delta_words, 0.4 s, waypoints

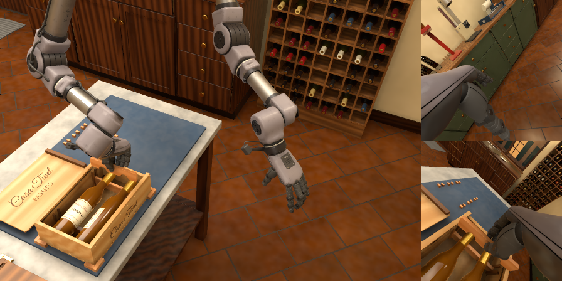R -256 971 930, 1 100 0, 25 0 97, 3, tips 15 34 124, 21 53 126, 5 52 125, -11 49 122, -28 48 109. L 245 955 818, 0 100 0, -64 0 77, 96, tips 15 12 123, 26 -105 124, 5 -106 125, -16 -106 122, -40 -102 103. Base. Camera 1115, 3 68 74, 100 -5 0

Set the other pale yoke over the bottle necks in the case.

R left 1 down 14 away 1 tipaway 1 cw 1 tipleft 1 close 3t502517494i499487495m500497498r500497499l499501500 B500500500
